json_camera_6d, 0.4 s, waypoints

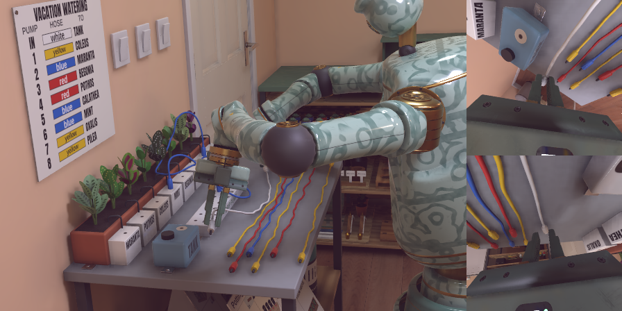R 97 19 1957, 1 58 82, -100 8 -5, 19. L -43 135 1410, -19 98 1, 98 19 8, 12. Base. Camera 632, -6 -96 -29
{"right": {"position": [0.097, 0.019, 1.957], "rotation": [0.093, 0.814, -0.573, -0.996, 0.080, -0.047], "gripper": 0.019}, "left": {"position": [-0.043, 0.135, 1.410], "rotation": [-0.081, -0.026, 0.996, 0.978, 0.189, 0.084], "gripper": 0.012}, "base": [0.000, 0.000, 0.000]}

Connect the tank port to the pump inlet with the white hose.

{"right": {"position": [0.097, 0.037, 1.985], "rotation": [0.074, 0.814, -0.576, -0.997, 0.075, -0.022], "gripper": 0.019}, "left": {"position": [-0.043, 0.135, 1.410], "rotation": [-0.081, -0.026, 0.996, 0.978, 0.189, 0.084], "gripper": 0.000}, "base": [0.000, 0.000, 0.000]}
